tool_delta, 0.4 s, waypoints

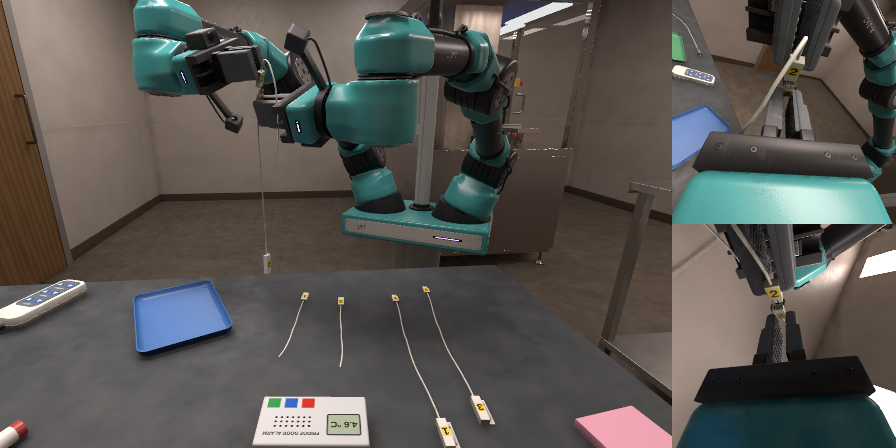R -119 -60 548, 87 0 -49, 45 -37 81, 9. L -103 4 571, -88 -1 48, 45 -38 81, 9. Camera 323, 0 31 95, 100 0 0

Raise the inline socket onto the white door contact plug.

R500500500500500500491 L503498502500500500492
